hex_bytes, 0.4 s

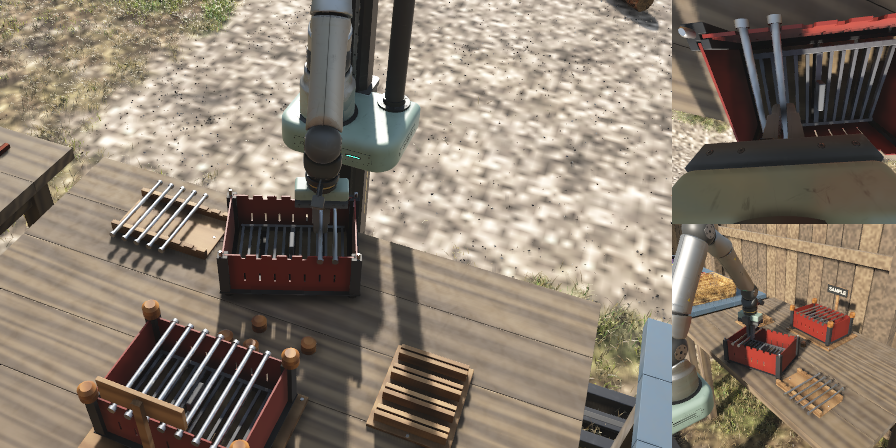R 2 1068 1135, 0 100 0, -100 0 0, 8. Base. Camera 1189, 2 68 73, 100 -3 0

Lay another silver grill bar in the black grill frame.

801800806800800800D16800800800
